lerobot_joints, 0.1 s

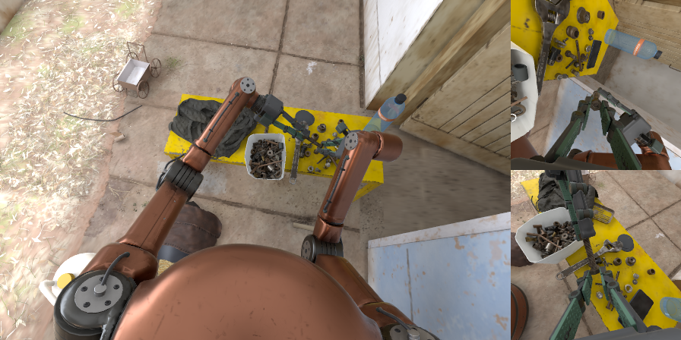R joints 42 -6 16 111 13 -111 113, 687 -186 613, 37 37 -85, 91 -35 24, 20. L joints 64 14 -16 63 89 -86 -148, 716 -94 641, -23 -87 -43, 13 -47 88, 22. Torso joints 158. Camera 249 8 1421, 36 5 -93, 15 -99 0
{"right_j1.pos": 42.2, "right_j2.pos": -6.0, "right_j3.pos": 15.8, "right_j4.pos": 110.7, "right_j5.pos": 12.5, "right_j6.pos": -110.8, "right_j7.pos": 112.5, "right_grip.pos": 14, "left_j1.pos": 64.0, "left_j2.pos": 13.7, "left_j3.pos": -15.9, "left_j4.pos": 63.1, "left_j5.pos": 88.6, "left_j6.pos": -85.9, "left_j7.pos": -148.1, "left_grip.pos": 16, "t1.pos": 157.5}

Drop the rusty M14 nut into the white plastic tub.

{"right_j1.pos": 42.2, "right_j2.pos": -6.0, "right_j3.pos": 15.8, "right_j4.pos": 110.7, "right_j5.pos": 12.5, "right_j6.pos": -110.9, "right_j7.pos": 112.5, "right_grip.pos": 0, "left_j1.pos": 63.9, "left_j2.pos": 13.7, "left_j3.pos": -16.0, "left_j4.pos": 63.4, "left_j5.pos": 88.4, "left_j6.pos": -85.9, "left_j7.pos": -146.9, "left_grip.pos": 13, "t1.pos": 157.6}
